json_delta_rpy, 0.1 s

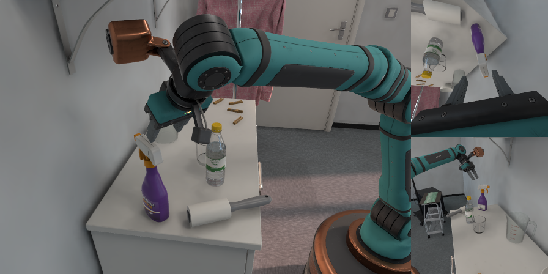R 244 825 1136, 58 11 -81, -18 98 0, 55. Camera -231 998 1413, 75 -43 -51, -49 -87 0

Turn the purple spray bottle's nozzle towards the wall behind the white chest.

{"arm": {"position": {"x": 1.4, "y": 1.5, "z": 0.0}, "rotation": {"roll": -0.1, "pitch": -0.6, "yaw": 0.0}}}
